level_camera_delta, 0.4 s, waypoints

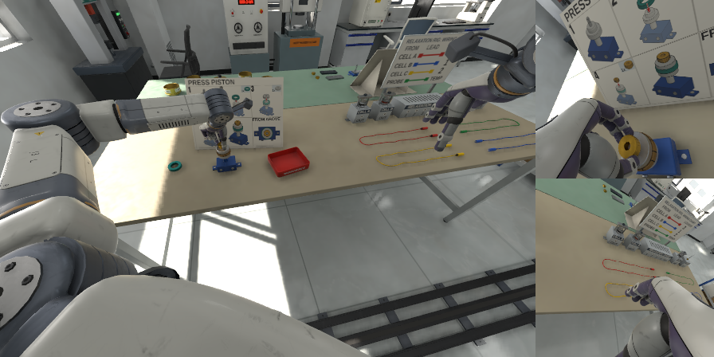R 384 236 353, 0 100 0, 37 0 93, 96, tips 15 -12 123, 21 106 124, 4 106 125, -13 107 122, -28 104 102. L -178 430 553, 1 100 -1, 57 -1 -82, 23, tips 15 -27 124, 24 -66 125, 6 -65 124, -10 -43 57, -22 -42 51. Head 22 49. Camera 1374, 0 75 66, 100 0 0

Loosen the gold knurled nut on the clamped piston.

R500501500500500500500 L501500501500392502485t503489497i499504499m500504498r500500499l500500500
